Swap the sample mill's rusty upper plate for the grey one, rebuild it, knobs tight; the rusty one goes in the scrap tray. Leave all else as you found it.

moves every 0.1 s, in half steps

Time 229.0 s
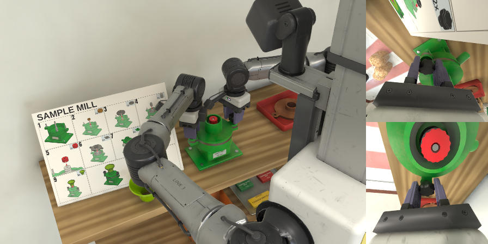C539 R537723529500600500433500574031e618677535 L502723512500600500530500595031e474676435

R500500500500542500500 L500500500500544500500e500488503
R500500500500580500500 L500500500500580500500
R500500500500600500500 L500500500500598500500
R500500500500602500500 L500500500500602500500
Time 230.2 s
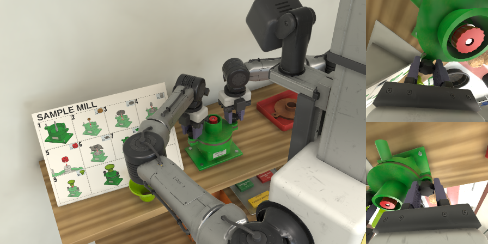C539 R537723529500600500596500527031e619680534 L502723512500600500571500430031e474673435

R500500500500602500500 L500500500500602500500
R500500500500596500500 L500500500500596500500
R500500500500560500500 L500500500500560500500
R500500500500522500500 L500500500500522500500
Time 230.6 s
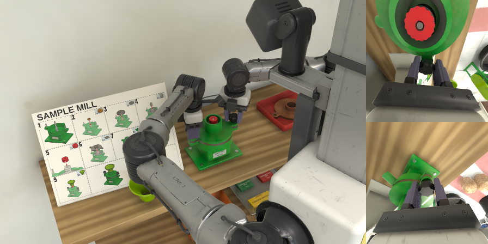C539 R537723529500600500594500465031e619681534 L502723512500600500516500401031e474673435

hold
hold
R500500500500500500510 L500500500500500500510
R500500500500500500509 L500500500500500500509
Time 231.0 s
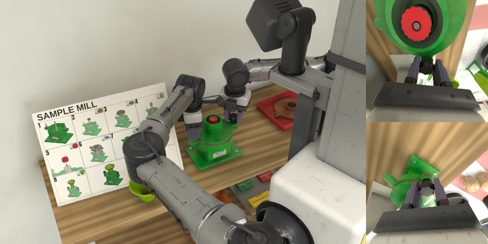C539 R537723529500600500593500463031e619681534 L502723512500600500514500401032e474673435

hold
hold
hold
hold
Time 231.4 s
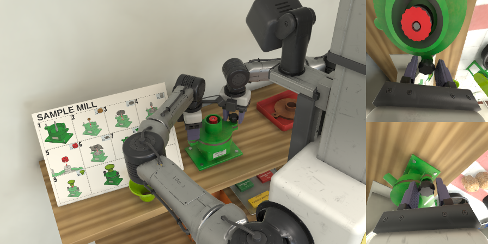C539 R537723529500600500593500463040e619681534 L502723512500600500514500401040e474673435

R500500500500494500500 L500500500500492500500
R500500500500458500500 L500500500500456500500e499492499
R501500501500418500500e499490501 L500500500500420500500
R500500503500400500500 L500498500500402500500
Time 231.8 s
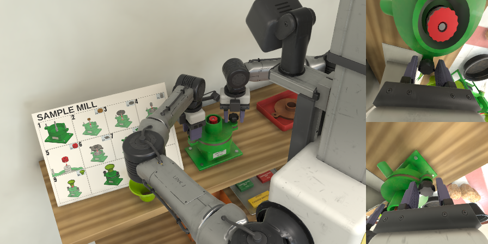C539 R537723529500600500600500502040e619681534 L502723512500600500551500414040e474673435

R500500503500398500500 L501500501500398500500
R500500500500398500500 L501500501500396500500
R500500500500396500500e499490501 L500500500500396500500e501500501
R500500500500396500500 L500500500500396500500
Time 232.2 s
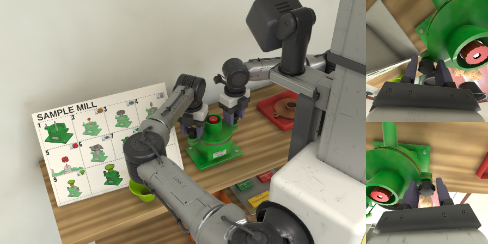C539 R537723529500600500570500571040e619679535 L502723512500600500597500475040e474674435

R499500501500398500500 L499500501500398500500
R500500500500398500500 L501500501500398500500
R499500499500398500500 L500500500500398500500e501502501
R500500500500396500500 L500500500500396500500
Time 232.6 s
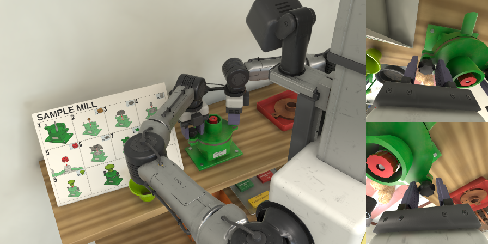C539 R537723529500600500501500600040e619678535 L502723512500600500587500549040e474674436

R499500501500398500500e499490501 L499500501500398500500
R500500500500398500500 L500500500501398499500
R500500500500404500500 L500500500500404500500e500502500
R499500499500440500500 L500500500500440500500
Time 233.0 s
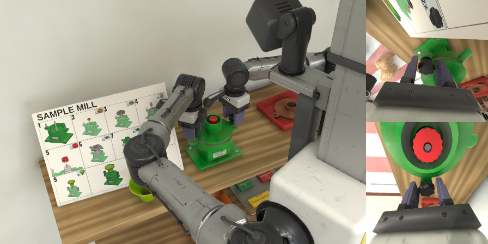C539 R537723529500600499436500576040e618677535 L502723512500600500534500594040e474675435

R500500500500478500500 L500500500500478500500
hold
hold
R500500500500500500460 L500500500500502500460
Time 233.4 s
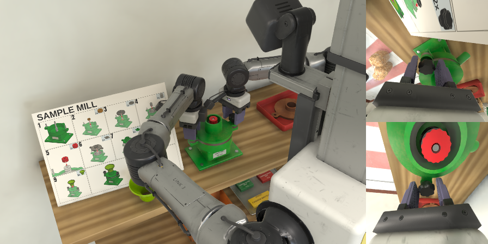C539 R537723529500600499432500574040e618677535 L502723512500600500530500595040e474675435

hold
hold
hold
hold
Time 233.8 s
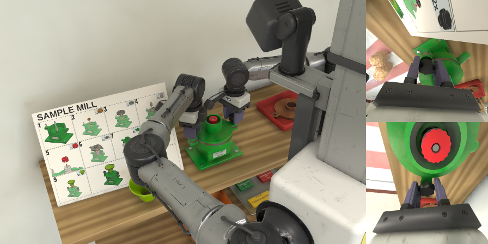C539 R537723529500600499432500573032e618677535 L502723512500600500531500595032e474675435

hold
R500500500500508500500 L500500500500506500500
R500500500501544499500 L500500500500542500500
R500500500501582499500 L500500500500580500500
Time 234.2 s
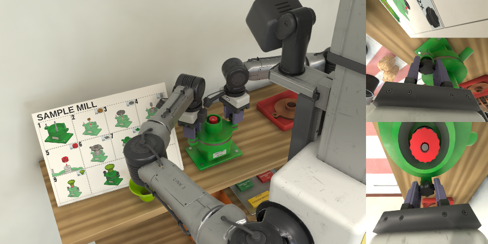C539 R537723529500600500450500587031e618677535 L502723512500600500550500587031e474675435

R500500500500600500500e500500500 L500500500500600500500e499492499
R500500500500602500500 L500500500500602500500
R500500500500602500500 L500500500500602500500
R500500500500602500500 L500500500500604500500
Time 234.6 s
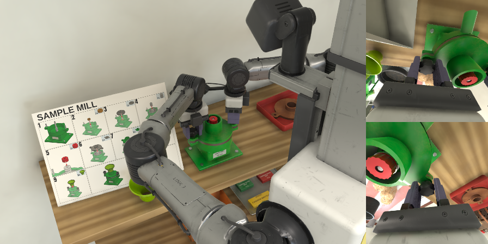C539 R537723529500600500524500597031e619678535 L502723512500600500596500528031e474675435

R500500500500602500500 L500500500500604500500e499494499
R500500500500604500500 L500500500500604500500
R500500500500604500500e500500500 L500500500500602500500
R500500500500604500500 L500500500500602500500
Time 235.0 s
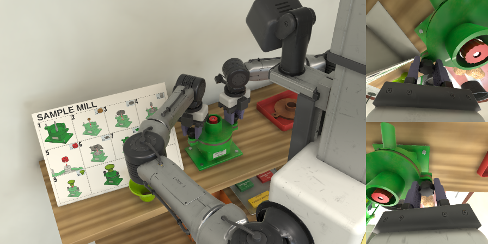C539 R537723529500600500585500553031e619679535 L502723512500600500589500453031e474674435

R500500500500604500500 L500500500500604500500e499496499
R500500500500602500500 L500500500500604500500
R500500500500602500500 L500500500500602500500
R500500500500596500500 L500500500500596500500e499496499
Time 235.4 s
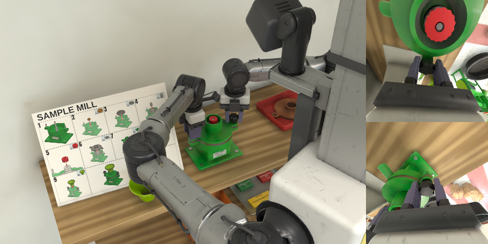C539 R537723529500600500598500480031e619681534 L502723512500600500532500405031e474674435

R500500500500560500500 L500500500500562500500
R500500500500522500500
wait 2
R500500500500500500510 L500500500500500500510
R500500500500500500509 L500500500500500500509
